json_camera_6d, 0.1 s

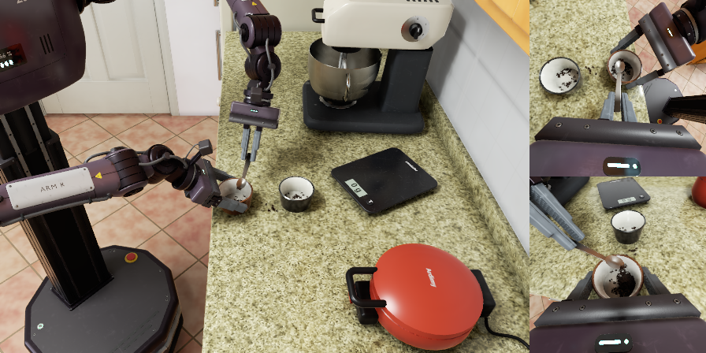R -67 39 1028, 74 31 60, 29 65 -70, 83. L -38 -50 1053, -16 97 18, -98 -18 9, 11. Camera 762, 2 -74 -68
{"right": {"position": [-0.067, 0.039, 1.028], "rotation": [0.603, -0.694, -0.393, 0.295, 0.652, -0.699], "gripper": 0.083}, "left": {"position": [-0.038, -0.050, 1.053], "rotation": [-0.123, 0.164, -0.979, -0.979, -0.179, 0.093], "gripper": 0.011}}

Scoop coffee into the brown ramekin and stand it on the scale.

{"right": {"position": [-0.068, 0.039, 1.028], "rotation": [0.602, -0.695, -0.394, 0.295, 0.652, -0.698], "gripper": 0.070}, "left": {"position": [-0.042, -0.051, 1.045], "rotation": [-0.060, 0.295, -0.954, -0.978, -0.208, -0.002], "gripper": 0.000}}
